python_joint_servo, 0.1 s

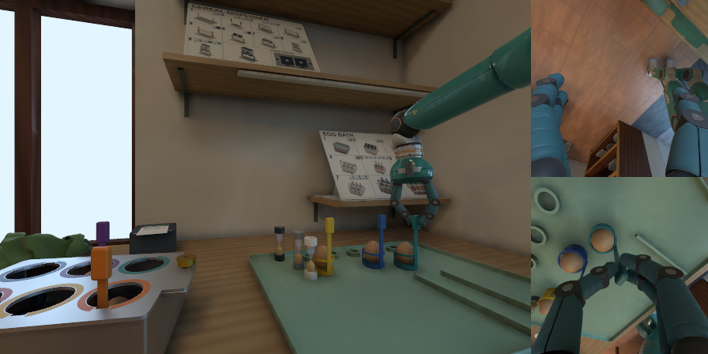R joints 89 118 -96 72 -64 82 -38, 278 -704 130, -10 5 -99, -99 -13 10, 4, tips 0 -11 146, 12 8 147, -12 12 147. L joints 124 136 -86 127 -69 105 -71, 246 470 242, 0 0 -100, 0 -100 0, 126, tips 0 75 145, 12 -74 147, -12 -74 147. Torso joints 440. Base. Head -46 0. Camera 167 -65 231, 70 -72 0, -72 -70 0
right.servo_j([1.550, 2.055, -1.669, 1.260, -1.119, 1.440, -0.655])
right.gripper.move(0.004)
right.move_thumb(0.000, -0.011, 0.146)
right.move_index(0.012, 0.008, 0.147)
right.move_middle(-0.012, 0.012, 0.147)
left.servo_j([2.171, 2.370, -1.504, 2.216, -1.198, 1.830, -1.236])
left.gripper.move(0.126)
left.move_thumb(0.000, 0.075, 0.145)
left.move_index(0.012, -0.074, 0.147)
left.move_middle(-0.012, -0.074, 0.147)
torso.move(0.440)
base.move(0.000, 0.000, 0.000)
head.move(-0.802, 0.000)

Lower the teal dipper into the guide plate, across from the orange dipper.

right.gripper.move(0.000)
right.move_thumb(0.000, -0.006, 0.144)
right.move_index(0.012, 0.003, 0.146)
right.move_middle(-0.012, 0.008, 0.145)
